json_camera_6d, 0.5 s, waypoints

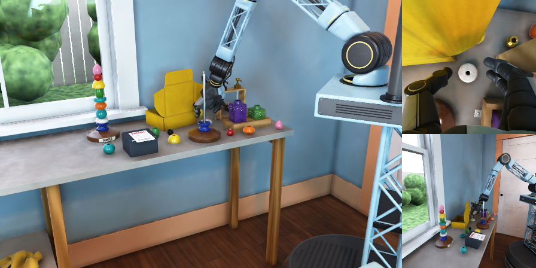R 28 -110 2018, -22 68 70, 86 -20 47, 78, tips 0 -50 176, 30 40 178, 0 51 178, -30 117 163. Camera 666, -1 -94 -35
{"arm": {"position": [0.028, -0.110, 2.018], "rotation": [-0.458, -0.703, 0.544, 0.862, -0.201, 0.466], "gripper": 0.078, "thumb": [0.000, -0.050, 0.176], "index": [0.030, 0.040, 0.178], "middle": [0.000, 0.051, 0.178], "ring": [-0.030, 0.117, 0.163]}}

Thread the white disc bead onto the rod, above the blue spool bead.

{"arm": {"position": [0.028, -0.071, 2.032], "rotation": [-0.457, -0.705, 0.543, 0.862, -0.199, 0.467], "gripper": 0.078, "thumb": [0.000, -0.051, 0.176], "index": [0.030, 0.041, 0.178], "middle": [0.000, 0.050, 0.178], "ring": [-0.030, 0.121, 0.160]}}
